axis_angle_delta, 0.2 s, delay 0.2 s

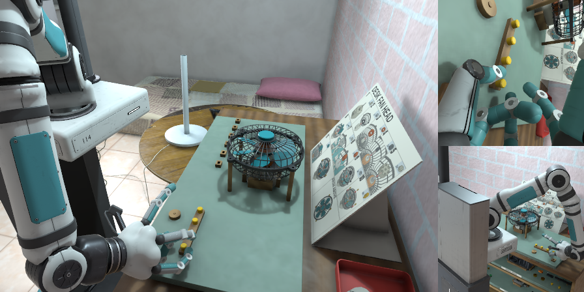R 470 -131 55, 35 81 -47, 93 -24 27, 35, tips 0 -24 146, 110 -36 130, 16 22 149, -15 20 147, 20 7 93. Base. Camera 731 -505 567, -35 78 -52, 91 41 0

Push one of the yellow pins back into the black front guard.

position: 0.1 0.3 1.5; rotation: -0.93 0.34 0.15 17.5; gripper: 3.4; thumb: 0.0 0.0 0.0; index: 0.1 0.0 -0.1; middle: -0.1 -0.1 -0.2; ring: 0.0 0.0 0.0; little: 0.0 0.0 0.0
base: 0.0 0.0 0.0
